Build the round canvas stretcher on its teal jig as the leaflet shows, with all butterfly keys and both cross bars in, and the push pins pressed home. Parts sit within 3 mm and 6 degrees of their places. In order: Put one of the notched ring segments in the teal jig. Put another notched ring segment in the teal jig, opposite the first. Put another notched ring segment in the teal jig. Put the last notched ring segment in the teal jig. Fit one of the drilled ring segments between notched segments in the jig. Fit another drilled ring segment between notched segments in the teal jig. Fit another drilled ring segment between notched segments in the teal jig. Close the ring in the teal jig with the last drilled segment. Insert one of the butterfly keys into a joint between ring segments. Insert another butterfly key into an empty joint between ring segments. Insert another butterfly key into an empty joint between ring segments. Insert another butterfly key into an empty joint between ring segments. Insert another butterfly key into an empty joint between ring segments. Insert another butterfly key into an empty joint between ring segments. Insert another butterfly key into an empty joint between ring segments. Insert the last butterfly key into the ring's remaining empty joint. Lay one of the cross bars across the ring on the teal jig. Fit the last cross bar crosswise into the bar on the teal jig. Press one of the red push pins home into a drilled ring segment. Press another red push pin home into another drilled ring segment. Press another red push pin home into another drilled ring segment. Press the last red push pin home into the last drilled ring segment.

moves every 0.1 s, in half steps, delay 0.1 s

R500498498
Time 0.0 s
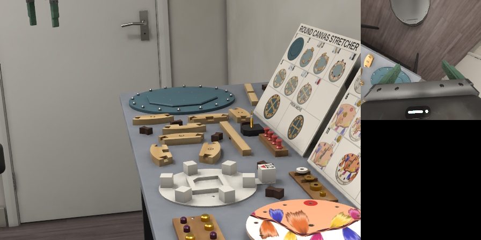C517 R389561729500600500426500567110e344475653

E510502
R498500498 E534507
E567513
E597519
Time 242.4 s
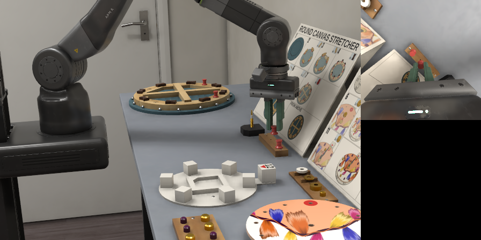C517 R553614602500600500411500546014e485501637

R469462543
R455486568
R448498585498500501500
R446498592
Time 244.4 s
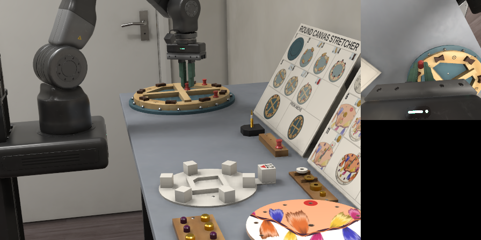C517 R498608700500600497411501546014e442479679

R450500598504500501500
R450498600
R450498600
R448500597
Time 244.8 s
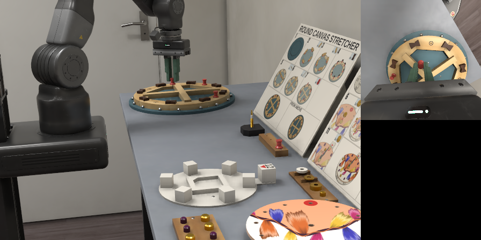C517 R487608722500600498411500546014e438480687

R450500598
R450498598
R451498596502500501500
R452500592
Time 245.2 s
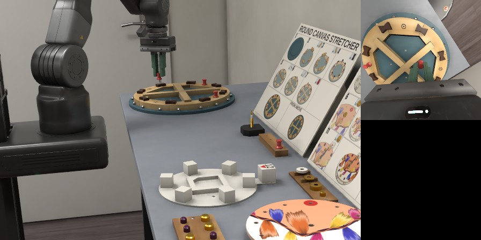C517 R476608743500600498411500546014e433483697

R462510572
R475520551502500499500
R490530526
R498536508502498501500
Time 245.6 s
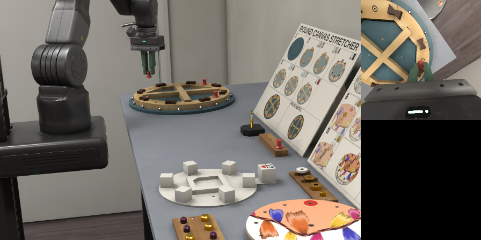C517 R468611758500600499411501546014e432486706

R502528501
R501518498
hold
hold
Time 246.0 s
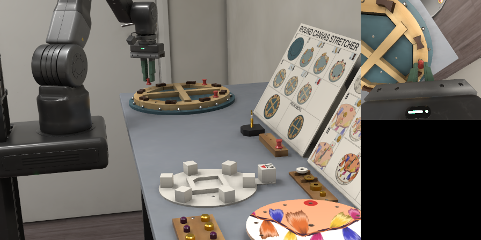C517 R468617758500600500411500545014e433488708

hold
R501500498
hold
R501500496
R502500494
R501500496
